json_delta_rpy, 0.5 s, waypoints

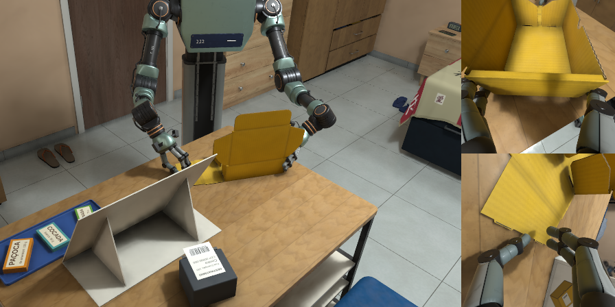R 662 -247 27, 45 46 -77, 53 55 64, 25, tips 0 -21 145, 12 21 146, -12 21 147. L 628 118 31, 7 -78 -62, -100 -7 -2, 126, tips 0 81 141, 12 -90 136, -12 -84 141. Base. Camera 1911 -464 955, -79 25 -56, 26 96 7

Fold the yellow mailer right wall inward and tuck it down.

{"right": {"position": {"x": 0.1, "y": 8.2, "z": 6.0}, "rotation": {"roll": 0.1, "pitch": 0.2, "yaw": -0.3}, "grip": 0.23, "thumb": {"thumb_x": 0.0, "thumb_y": -4.2, "thumb_z": 2.0}, "index": {"index_x": 0.0, "index_y": -0.4, "index_z": -0.1}, "middle": {"middle_x": 0.0, "middle_y": 0.1, "middle_z": -0.1}}, "left": {"position": {"x": 0.0, "y": -0.5, "z": -4.5}, "rotation": {"roll": 0.0, "pitch": 0.2, "yaw": -0.2}, "thumb": {"thumb_x": 0.0, "thumb_y": -13.5, "thumb_z": 6.1}, "index": {"index_x": 0.0, "index_y": 4.1, "index_z": 2.1}, "middle": {"middle_x": 0.0, "middle_y": 19.0, "middle_z": 8.0}}, "base": {"forward": 0.1, "left": 0.1, "turn_left": 0.0}}
